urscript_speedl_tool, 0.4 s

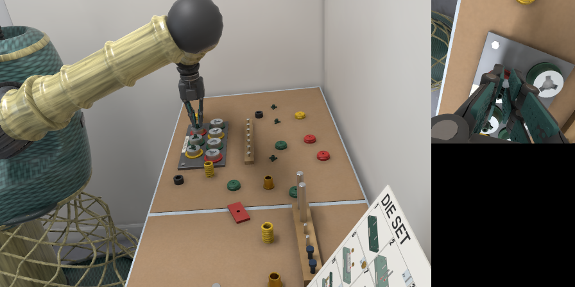R -145 620 1285, 0 100 0, 100 0 0, 10. Base. Camera 676, -6 49 87, 99 13 0

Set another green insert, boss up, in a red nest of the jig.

speedl(in_tool([-0.001, 0.000, 0.013, 0.00, 0.00, 0.00]), a=5)
rq_move(254)
set_base([0.000, 0.000, 0.000])
